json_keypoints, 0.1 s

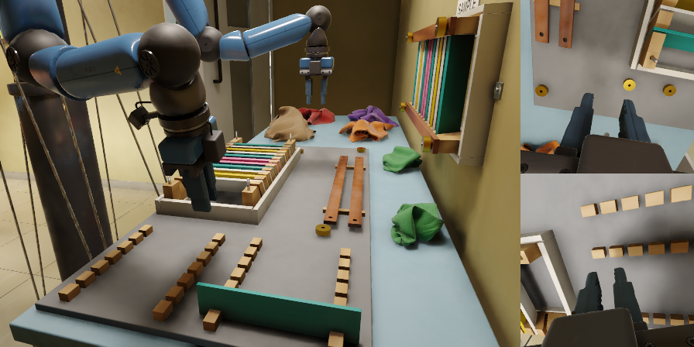R 433 -270 116, 0 26 -97, 0 -97 -26, 18. L 527 339 194, 0 0 -100, -100 0 0, 32. Base. Camera 667 -728 328, -28 90 -32, 96 28 -3
{"right": {"points": [432.9, -300.6, 231.5, 433.3, -251.8, 120.3, 433.3, -288.2, 110.7]}, "left": {"points": [526.9, 338.5, 313.7, 501.0, 338.6, 193.8, 552.6, 338.6, 193.7]}, "base": [0.0, 0.0, 0.000]}

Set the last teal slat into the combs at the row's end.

{"right": {"points": [464.0, -333.7, 226.7, 464.0, -294.7, 111.6, 464.0, -331.9, 105.2]}, "left": {"points": [527.0, 338.3, 313.3, 501.0, 338.4, 193.3, 552.7, 338.4, 193.3]}, "base": [0.2, 0.0, 0.000]}
